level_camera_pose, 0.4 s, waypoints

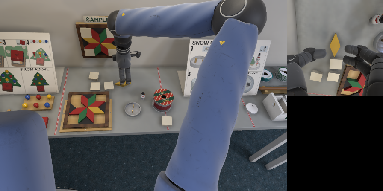R -48 795 705, 0 100 0, 20 0 -98, 41, tips 0 -32 158, 15 31 160, -15 31 160. Base. Camera 859, 6 80 59, 100 -7 0
R488699426500600500520500402041t500500500i500500500m500500500 B500500500

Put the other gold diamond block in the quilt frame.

R487704426500600500520500402041i500501500
